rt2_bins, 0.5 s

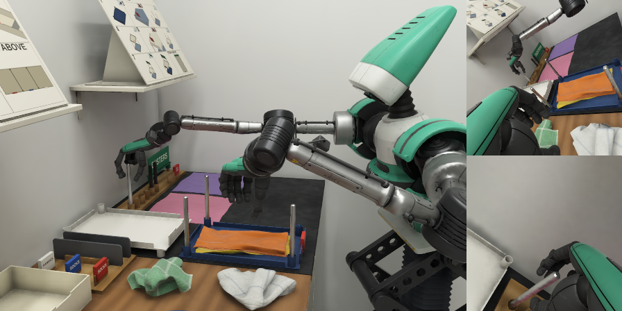R 834 -240 133, 19 -6 -98, 94 -26 20, 31, tips 15 24 125, 24 70 126, 6 70 126, -10 41 66, -21 39 60. L 504 298 228, 6 -25 -97, -28 93 -25, 41, tips 15 -19 124, 21 -75 125, 4 -75 125, -13 -75 122, -28 -77 110. Base. Camera 582 1177 556, -5 -97 -25, -100 5 0

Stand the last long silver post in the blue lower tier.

0 128 129 127 128 128 128 177 128 130 128 128 126 128 128 127 128 128 128 128 128 128 128 128 128 128 128 128 128 145 128 128 128 128 128 128 128 128 128 128 128 128 128 128 128 128 128 128
